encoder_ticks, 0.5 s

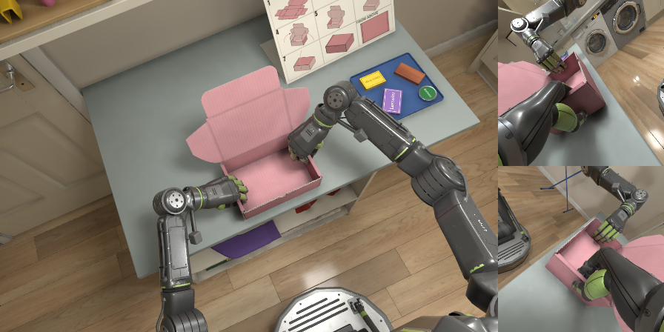R joints 63 20 -47 55 87 -92 -76, 558 -118 912, -1 0 -100, -21 98 0, 3, tips 17 32 124, 21 51 126, 3 49 123, -12 46 121, -27 49 109. L joints 46 23 -32 68 86 -84 -70, 535 112 879, 0 -23 -97, 0 97 -23, 3, tips 16 -43 121, 22 -61 124, 4 -61 124, -12 -62 121, -27 -70 109. Torso joints 439. Base. Camera 215 116 1867, 38 -8 -92, -40 -91 -9
2767,2274,1513,2679,3034,1004,1184,3,17,32,124,21,51,126,3,49,123,-12,46,121,-27,49,109,2576,2312,1686,2818,3026,1091,1249,3,16,-43,121,22,-61,124,4,-61,124,-12,-62,121,-27,-70,109,439,0,0,2048

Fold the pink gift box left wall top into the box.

2765,2262,1509,2651,3027,1015,1161,0,21,73,102,18,24,112,5,41,119,-11,42,119,-28,48,109,2604,2299,1632,2821,2951,1093,1300,0,20,-72,104,21,-47,119,5,-52,119,-11,-57,120,-28,-67,109,439,0,0,2048
